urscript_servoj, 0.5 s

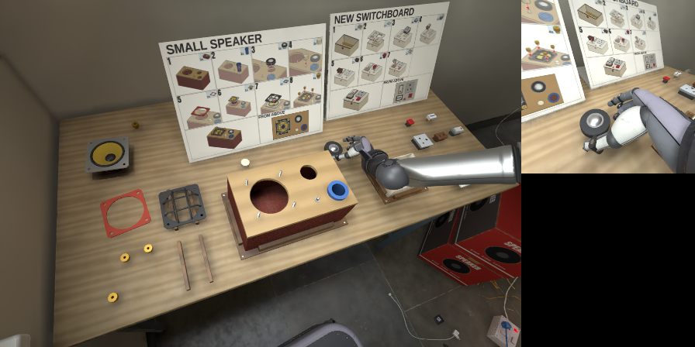R joints 91 36 46 83 19 47 -3, 649 -196 40, 61 35 -71, 50 -87 -1, 48, tips 13 -2 105, 12 81 106, 5 36 62, -9 34 56. Torso joints 818. Base. Camera 359 257 630, 43 -29 -85, -42 -90 9
servoj([1.5824, 0.6278, 0.8090, 1.4422, 0.3345, 0.8161, -0.0456])
rq_move(104)
set_thumb([0.013, -0.002, 0.105])
set_index([0.012, 0.081, 0.106])
set_middle([0.005, 0.036, 0.062])
set_ring([-0.009, 0.034, 0.056])
set_torso([0.818])
set_base([0.000, 0.000, 0.0000])

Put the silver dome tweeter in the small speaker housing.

servoj([1.5350, 0.5692, 0.8168, 1.3474, 0.3359, 0.7915, -0.0337])
rq_move(121)
set_thumb([0.013, 0.003, 0.105])
set_index([0.012, 0.077, 0.106])
set_ring([-0.008, 0.034, 0.055])
